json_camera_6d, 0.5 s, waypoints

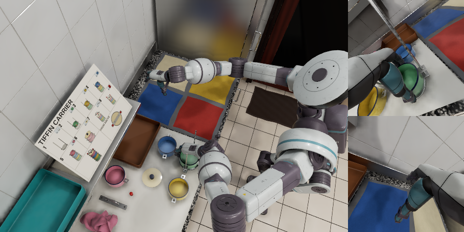R -110 -180 1693, -11 44 89, -76 -61 21, 119, tips 21 -14 152, 30 130 154, 6 130 155. L 86 225 1568, -1 51 86, 93 31 -17, 103, tips 21 6 153, 30 -117 155, 6 -117 155. Base. Camera 1519, 0 -51 -86
{"right": {"position": [-0.110, -0.180, 1.693], "rotation": [-0.639, 0.659, -0.397, -0.762, -0.613, 0.209], "gripper": 0.119, "thumb": [0.021, -0.014, 0.152], "index": [0.030, 0.130, 0.154], "middle": [0.006, 0.130, 0.155]}, "left": {"position": [0.086, 0.225, 1.568], "rotation": [0.357, -0.799, 0.484, 0.934, 0.313, -0.173], "gripper": 0.103, "thumb": [0.021, 0.006, 0.153], "index": [0.030, -0.117, 0.155], "middle": [0.006, -0.117, 0.155]}, "base": [0.000, 0.000, 0.000]}

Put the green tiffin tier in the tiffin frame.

{"right": {"position": [-0.110, -0.180, 1.693], "rotation": [-0.639, 0.659, -0.397, -0.762, -0.613, 0.209], "gripper": 0.119, "thumb": [0.021, -0.014, 0.152], "index": [0.030, 0.130, 0.154], "middle": [0.006, 0.130, 0.155]}, "left": {"position": [0.086, 0.227, 1.568], "rotation": [0.357, -0.799, 0.484, 0.934, 0.312, -0.173], "gripper": 0.107, "thumb": [0.021, 0.008, 0.154], "index": [0.030, -0.120, 0.155], "middle": [0.006, -0.119, 0.155]}, "base": [0.000, 0.000, 0.000]}
